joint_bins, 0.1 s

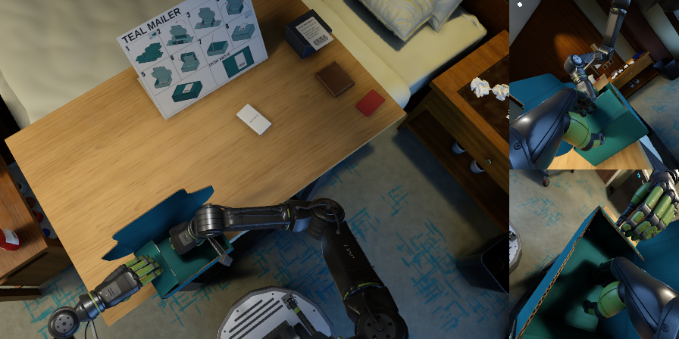R joints 56 21 -63 94 61 -75 -27, 475 -4 23, 16 -19 -97, 11 98 -17, 40, tips 15 19 124, 21 74 125, 4 75 125, -13 75 122, -28 77 109. L joints 39 49 -41 92 124 -66 -78, 448 141 89, 6 -53 -84, 4 85 -53, 47, tips 15 -17 124, 21 -82 125, 4 -77 125, -12 -78 122, -28 -80 110. Torso joints 359. Base. Camera 264 -67 1125, 25 -18 -95, -58 -81 1

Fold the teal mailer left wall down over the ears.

128 128 128 128 128 128 128 142 128 128 128 128 128 128 128 128 128 128 128 128 128 128 128 125 127 129 126 129 129 124 123 128 128 128 128 130 128 128 129 128 128 128 128 128 128 129 128 128 128 128
